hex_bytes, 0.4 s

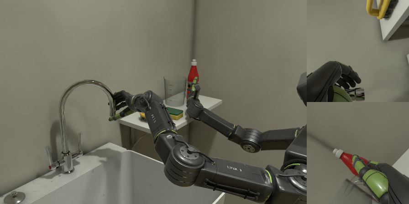R 157 462 1568, -62 -18 76, 78 -4 63, 0, tips 64 96 79, 23 81 105, 5 84 111, -13 79 106, -32 69 91. L -153 446 1126, -82 55 17, -4 24 -97, 51, tips 15 -14 125, 21 -79 125, 4 -79 125, -12 -81 122, -27 -83 109. Camera 1520, 0 33 94, 100 0 0

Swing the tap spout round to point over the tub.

7FF7FB8107E67FF7F8FFF800800800800800800800800800800800800800800800802802803800800800758800800800800800800800800800800800800800800800
